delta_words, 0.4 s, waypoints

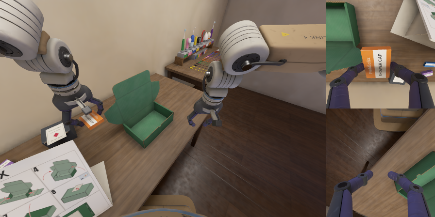R 153 366 283, 0 99 10, -100 0 0, 31, tips 0 -24 146, 0 23 147. L -274 305 260, -17 98 13, -60 0 -80, 49, tips 0 26 146, 0 -40 146. Base. Head 0 44. Camera 558, 0 70 72, 100 0 0

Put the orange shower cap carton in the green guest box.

R right 1 tipaway 0 open 1t500500500i500500500 L right 88 down 40 away 49 cw 3 close 15t500491498i500514499 B500500500
